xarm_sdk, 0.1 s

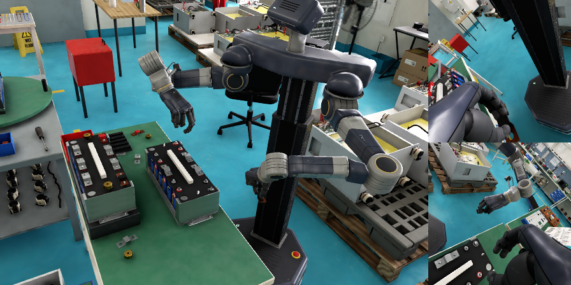R 413 -227 345, 0 0 -100, 0 100 0, 29, tips 16 25 124, 24 69 125, 6 69 125, -10 40 66, -22 39 60. L 338 67 144, -2 1 -100, 68 74 0, 14, tips 15 -31 125, 23 -60 125, 6 -60 125, -10 -43 56, -22 -42 51. Base. Camera 1235 391 962, -72 -42 -55, -54 84 6
right.set_servo_cartesian([412.5, -227.5, 344.5, -180.0, 0.0, 179.8])
right.set_gripper_position(260)
right.move_thumb(15.6, 24.6, 124.3)
right.move_index(23.9, 68.6, 125.2)
right.move_middle(6.3, 69.2, 125.2)
right.move_ring(-10.1, 40.1, 66.2)
right.move_little(-21.6, 38.6, 59.8)
left.set_servo_cartesian([338.1, 67.3, 143.8, 180.0, -1.2, 137.5])
left.set_gripper_position(125)
left.move_thumb(15.4, -31.0, 124.5)
left.move_index(23.1, -60.1, 124.9)
left.move_middle(6.2, -60.2, 125.4)
left.move_ring(-10.3, -43.2, 56.0)
left.move_little(-22.1, -42.1, 50.7)
base.move(0.0, 0.0, 0.0)

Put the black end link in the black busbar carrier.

right.set_servo_cartesian([412.5, -227.6, 344.8, -180.0, 0.0, 179.8])
right.set_gripper_position(258)
right.move_thumb(15.5, 24.8, 124.3)
right.move_index(23.9, 68.7, 125.2)
right.move_ring(-10.2, 40.2, 65.6)
right.move_little(-21.4, 38.6, 59.9)
left.set_servo_cartesian([355.2, 5.1, 152.3, 180.0, -1.3, 141.5])
left.set_gripper_position(0)
left.move_thumb(16.5, -41.0, 122.1)
left.move_index(22.7, -55.9, 124.0)
left.move_middle(5.5, -54.9, 122.9)
left.move_ring(-10.7, -42.6, 55.8)
left.move_little(-21.7, -42.1, 50.6)
base.move(-0.1, -0.1, 0.0)
